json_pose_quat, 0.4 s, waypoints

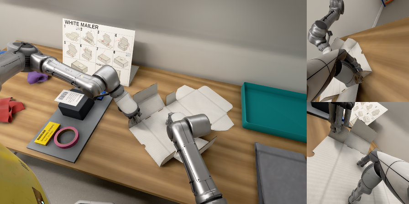R 622 17 16, 2 2 -100, 36 93 2, 100, tips 9 -9 133, 25 106 137, 7 108 134, -11 44 66. L 504 174 56, 24 4 -97, -4 100 3, 9, tips 16 -37 134, 25 -62 136, 7 -63 135, -11 -44 71. Base. Camera 233 -254 754, 45 48 -76, 75 -66 3
{"right": {"position": [0.622, 0.017, 0.016], "rotation": [0.007, 0.183, 0.983, 0.010], "gripper": 0.100, "thumb": [0.009, -0.009, 0.133], "index": [0.025, 0.106, 0.137], "middle": [0.007, 0.108, 0.134], "ring": [-0.011, 0.044, 0.066]}, "left": {"position": [0.504, 0.174, 0.056], "rotation": [0.122, -0.016, 0.992, 0.017], "gripper": 0.009, "thumb": [0.016, -0.037, 0.134], "index": [0.025, -0.062, 0.136], "middle": [0.007, -0.063, 0.135], "ring": [-0.011, -0.044, 0.071]}, "base": [0.000, 0.000, 0.000]}

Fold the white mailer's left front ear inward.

{"right": {"position": [0.620, 0.015, 0.004], "rotation": [-0.001, 0.184, 0.983, -0.003], "gripper": 0.098, "thumb": [0.009, -0.005, 0.135], "index": [0.025, 0.109, 0.136], "middle": [0.007, 0.109, 0.135], "ring": [-0.011, 0.044, 0.068]}, "left": {"position": [0.505, 0.174, 0.055], "gripper": 0.000, "thumb": [0.018, -0.044, 0.134], "index": [0.025, -0.054, 0.136], "middle": [0.007, -0.055, 0.135]}}
